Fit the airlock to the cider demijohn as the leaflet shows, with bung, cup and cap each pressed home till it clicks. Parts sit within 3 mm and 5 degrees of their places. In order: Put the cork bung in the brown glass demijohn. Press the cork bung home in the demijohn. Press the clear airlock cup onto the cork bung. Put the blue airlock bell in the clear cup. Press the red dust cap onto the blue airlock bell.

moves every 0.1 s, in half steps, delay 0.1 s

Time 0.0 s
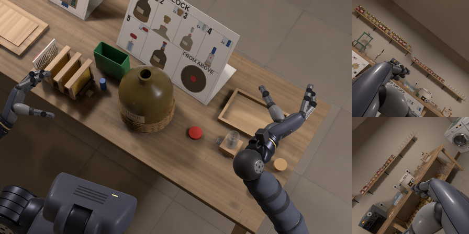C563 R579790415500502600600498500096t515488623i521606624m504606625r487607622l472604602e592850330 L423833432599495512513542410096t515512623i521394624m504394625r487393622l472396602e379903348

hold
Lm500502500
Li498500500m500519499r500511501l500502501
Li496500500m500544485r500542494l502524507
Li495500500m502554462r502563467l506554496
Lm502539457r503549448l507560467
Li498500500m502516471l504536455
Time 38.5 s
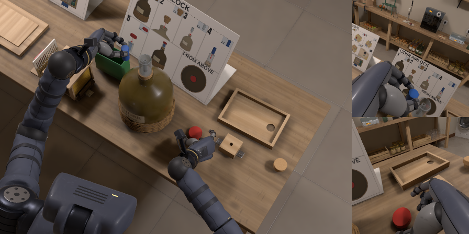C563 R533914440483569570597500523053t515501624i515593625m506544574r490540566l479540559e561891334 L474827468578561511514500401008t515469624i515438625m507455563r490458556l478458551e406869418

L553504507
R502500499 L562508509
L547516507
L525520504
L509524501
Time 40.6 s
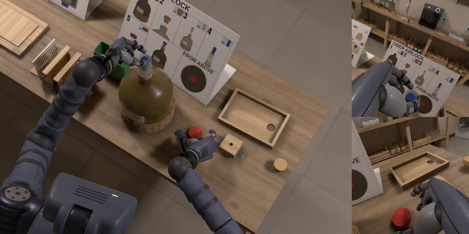C563 R533914440483569570597500523053t515501624i515593625m506544574r490540566l479540559e561891334 L488840470578561511514500401014t514473624i515433626m507455563r490457556l478458551e411876414

Lm500502507r500502507l500502505
Lm500500505r500501505
Lm500499504r500500504l501500503
Lm500499503r500500502l501500502
Lr500500502
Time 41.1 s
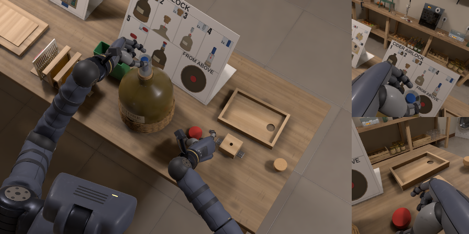C563 R533914440483569570597500523053t515501624i515593625m506544574r490540566l479540559e561891334 L488840470578561511514500401017t515476624i515430626m507457572r490460564l478461557e411876414

Ll500500502
Lr500500501
R498502501t500505500i500495500 L500498500t500503500i500497500
R496514508t500506500 L496488499t500506500i500494500
R495530516t500506500i500495500 L489478498
R495538523t500505500i500495500 L475480496m500500501
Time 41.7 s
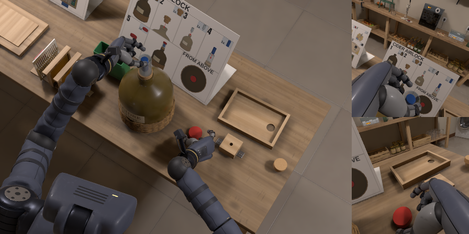C563 R532916442483569570597500523046t515505624i515589625m506544574r490540566l479540559e560891335 L487839470578561511514500401024t515480624i515426626m507457574r490460566l479461559e412875415

R495538523t500502500i500497500m500500499 L460486495
R495530516t500502500i500497500m500500498r500500499l500500499 L434492491e450500496
R495518510t500502500i500498500m499500500r499500500l500499500 L411494488
R497508505i500498500m500500499r500500499 L400494485
Ri500499500m500500501r500500501 L400494485
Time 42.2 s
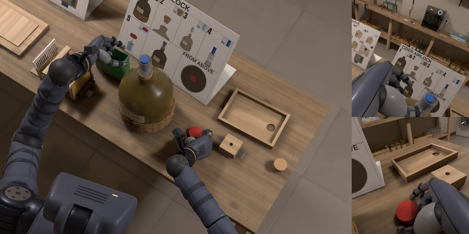C563 R531924446483569570597500523039t516509624i515584625m506544573r490540565l478539559e555893337 L470835468578561511514500401026t515482624i515424626m507457574r490460566l479461559e401875414

L404492486
Rt499500500 L413492487
L434494491
Ri499500500 L458496495
L480498498
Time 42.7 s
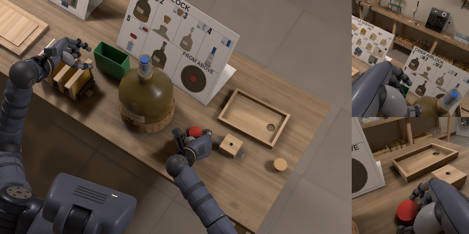C563 R531924446483569570597500523038t516510624i515583625m506544574r490540566l478539559e555893337 L447834464578561511514500401026t515482624i515424626m507457574r490460566l479461559e386876408

hold
Rt499500500i500501500
hold
Rt499504500i500496500
Rt499512500i500488500
hold
Rt500511500i500488500
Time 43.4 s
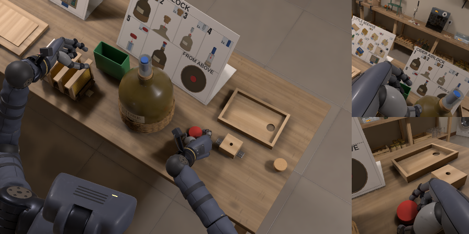C563 R531924446483569570597500523032t516514624i515579626m506544574r490540566l478539559e555893337 L445834464578561511514500401026t515482624i515424626m507457574r490460566l479461559e384876408

Rt500505499i501493499
Rt501521495i503477494m500500498r500501498l501501498
R500502500t503536488i505463486m500500497r500500497
Rt503541486i505461484m500500497r500500497l501501497
R500498500t503542485i506459483m500500497r500500497
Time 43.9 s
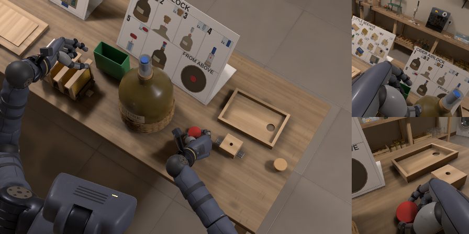C563 R531924446483569570597500523025t516518624i515573625m506544572r490540564l479539558e555893337 L446834464578561511514500401026t515482624i515424626m507457574r490460566l479461559e384876408

R500486500t503542484m500500497r500500497l500500498e508492506
R499466503500496500500t503539486i506462485m500500497r500500497l500500498
R492440507500484500500t502531491i504468490m500500497r500500497l500500498
R483420512500474500500t501522495i503476494m500500497l500501498
R477410514500470500500t501520496i504479495m500500497r500501497l500501498e536462519
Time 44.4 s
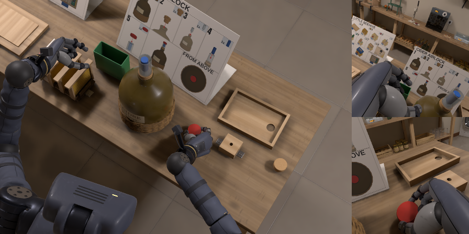C563 R530917447479569569596500528025t515519624i514574625m506544567r490540560l479540554e558890338 L446834464578561511514500401026t515482624i515424626m507457574r490460566l479461559e384876408

R474408517500468500500m500500497l500501498e536456526
R472406518500468500500l500501498e529456528
R470406519500470500500i502479495m500501498r499501499e524456532
R468406519500472500500e519454536
R468406519500472500500r499502499e515452537
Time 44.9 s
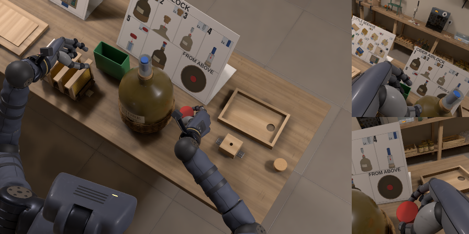C563 R522891451461570560584500555026t515518624i515574626m506544563r490541557l478542551e566879345 L446834464578561511514500401026t515482624i515424626m507457574r490460566l479461559e384876408

R468406519500472500500e511450539
R468406519501474502500t502523495i503477494e505448540
R469406521501474502500t502521496i503479495
R469408521500474500500
R467408522500476500500
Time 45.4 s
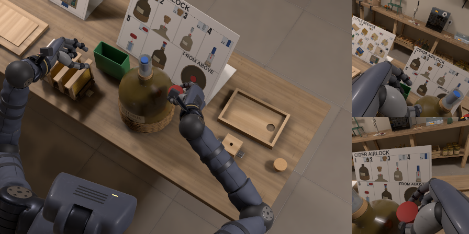C563 R513865456446569548567500574026t515518624i515574625m506545562r490543556l478542551e569865357 L446834464578561511514500401026t515482624i515424626m507457574r490460566l479461559e384876408

R467408522500478500500
R469412521500480500500
R472424518500484500500e484446535
R479442513500488500500
R486462509500492500500
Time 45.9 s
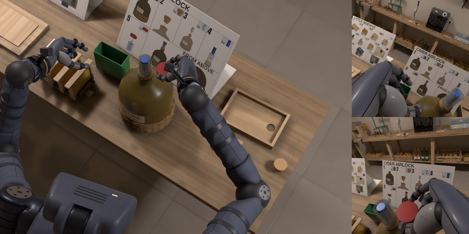C563 R504841462438570536551500586026t515518624i515574625m506545562r490543556l478542551e565850368 L445834464578561511514500401026t515482624i515424626m507457574r490460566l479461559e384876408

R495482504
R498494501
hold
hold
R485502507
R470502517501500502500
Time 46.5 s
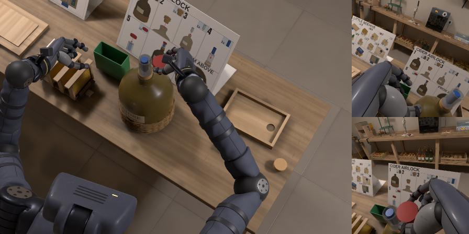C563 R502836463437570534548500588026t515518624i515574625m506545562r490543556l478542551e563847370 L446834464578561511514500401026t515482624i515424626m507457574r490460566l479461559e384876408

R454502526
R447506531
R459514522
R479520512
R492522503
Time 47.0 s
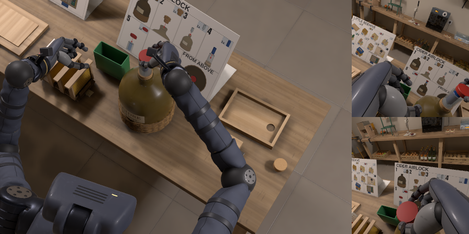C563 R491838469436569534548500588026t515518624i515574625m506545562r490543556l478542551e554846376 L445834464578561511514500401026t515482624i515424626m507457574r490460566l479461559e384876408

R500520500
R502512499
hold
hold
hold
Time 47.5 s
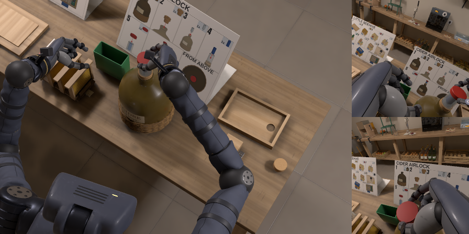C563 R490842470436569534548500588026t515518624i515574625m506545562r490543556l478542551e553848376 L445834464578561511514500401026t515482624i515424626m507457574r490460566l479461559e384876408

R500508500
R500518500
R500522500
R500526500t502525494i503475493
Rt500529492i503471491
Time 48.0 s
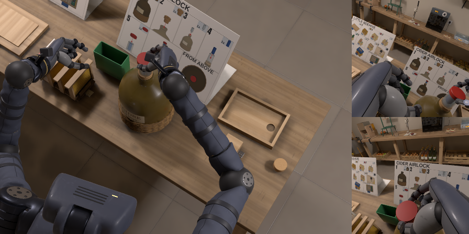C563 R490844470436568535548499588026t518518624i516574626m506545562r490543556l478542551e554850375 L446833464578561511514500401026t515482624i515424626m507457574r490460566l479461559e384876408

Rt500533490i504467489
R497512503t500536488i505464486
R497508503t500540486i505460484
R497504503t500541484i506458482e503492501
R498504501
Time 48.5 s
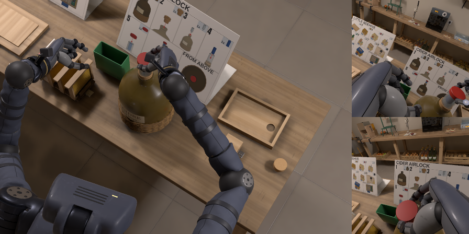C563 R490844470436568535548499588025t517519624i514574625m506545562r490543556l478542551e554850375 L446834464578561511514500401026t515482624i515424626m507457574r490460566l479461559e384876408

hold
hold
R499504503t500532490i504467489
Rt500511498i501488498
R500502500t501500500i501501500
R500502500
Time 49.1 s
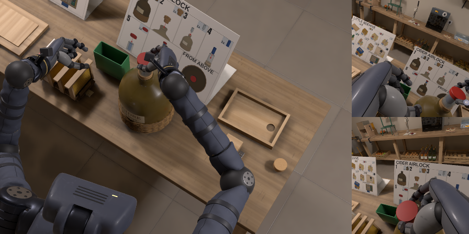C563 R490844470436569535548500588026t517518624i514574625m506545562r490543556l478542551e554849375 L446833464578561511514500401026t515482624i515424626m507457574r490460566l479461559e384876408

Rt500501500
Rt498506500i501497500m500499511r501497510l501497508
Rm500499510r501498509
R498498501r500499506l501499505
R498496501m500500501
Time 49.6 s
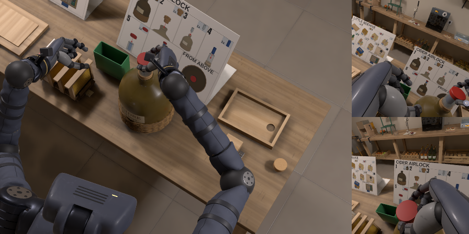C563 R490844470436569534548500588027t516518625i515576626m506544572r490540564l479539558e554849375 L446833464578561511514500401026t515482624i515424626m507457574r490460566l479461559e384876408

R501494502r500500499
R501494502m500500499
hold
R500496500
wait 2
R509482495t502504500i500498500
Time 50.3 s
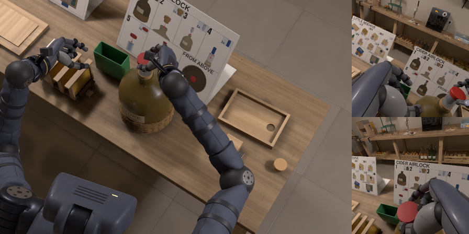C563 R490843470436569534548500588027t514517625i515576626m506544571r490541564l479539558e554849376 L446834464578561511514500401026t515482624i515424626m507457574r490460566l479461559e384876408

R518470490t501501500i500499500
R523472488t500499500i500501500
R531484485t499493500i500507500m500500501r500500501l500500501
R549494475t499486500i500514500m500500502
R568502464t500484500i500516500m500500502r500500502l500500501
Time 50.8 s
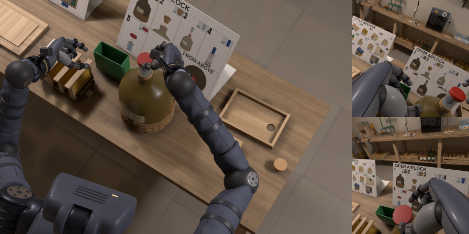C563 R495838467436569535548500588030t515516625i515578626m506544571r490541564l479539558e557846374 L445834464578561511514500401026t515482624i515424626m507457574r490460566l479461559e384876408

R584500455m500500502l500500501
R593496450e567506443
R591494450e566500440
R583492453
R562496464
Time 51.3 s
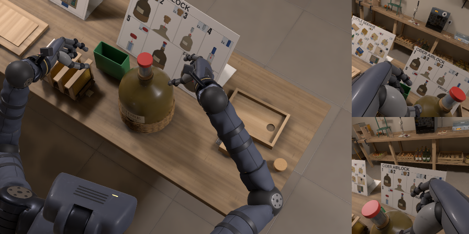C563 R517837455436569535548500588053t515500625i515593626m506544574r490541566l479539559e574849360 L446834464578561511514500401026t515482624i515424626m507457574r490460566l479461559e384876408

R541500478
R520500491
hold
hold
hold
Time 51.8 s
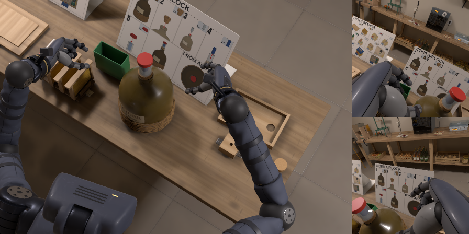C563 R527836450436569535548500588053t515500625i515593626m506544574r490541566l479539559e580850353 L446834464578561511514500401026t515482624i515424626m507457574r490460566l479461559e384876408

hold
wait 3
R499498498
hold
hold
R500500500
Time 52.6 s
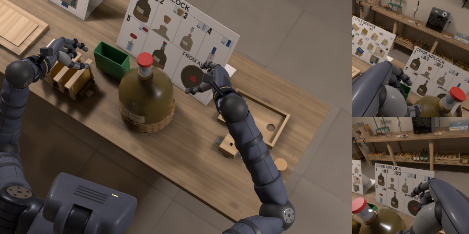C563 R527836449436569534548500588053t515500625i515593626m506544574r490541566l479539559e580850353 L446834464578561511514500401026t515482624i515424626m507457574r490460566l479461559e384876408

hold
hold
hold
hold
hold
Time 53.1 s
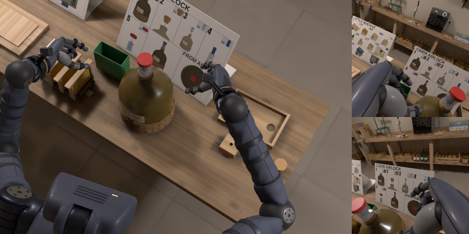C563 R527836449436569534548500588053t515500625i515593626m506544574r490541566l479539559e580850353 L446834464578561511514500401026t515482624i515424626m507457574r490460566l479461559e384876408

done
